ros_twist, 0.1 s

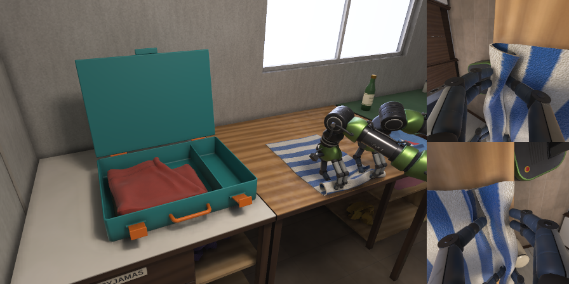R 554 144 27, -17 5 -98, -94 29 18, 38, tips 0 -28 146, 12 27 147, -12 28 147. L 595 308 26, -43 13 -89, 85 -27 -45, 16, tips 0 17 145, 12 -16 146, -12 -17 146. Base. Camera 252 1156 620, 68 -58 -46, -65 -76 -1

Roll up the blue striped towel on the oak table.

right_twist: {linear: {x: -0.015, y: 0.003, z: 0.001}, angular: {x: 0.02, y: 0.08, z: 0.00}}
right_gripper: {position: 0.025}
right_thumb: {thumb_x: 0.000, thumb_y: 0.059, thumb_z: -0.020}
right_index: {index_x: 0.000, index_y: -0.044, index_z: -0.010}
right_middle: {middle_x: 0.000, middle_y: -0.035, middle_z: -0.010}
left_twist: {linear: {x: 0.000, y: 0.000, z: 0.000}, angular: {x: 0.00, y: 0.00, z: 0.00}}
left_gripper: {position: 0.017}
left_thumb: {thumb_x: 0.000, thumb_y: 0.000, thumb_z: 0.000}
left_index: {index_x: 0.000, index_y: 0.000, index_z: 0.000}
left_middle: {middle_x: 0.000, middle_y: 0.000, middle_z: 0.000}
cmd_vel: {linear: {x: 0.000, y: 0.000}, angular: {z: 0.00}}
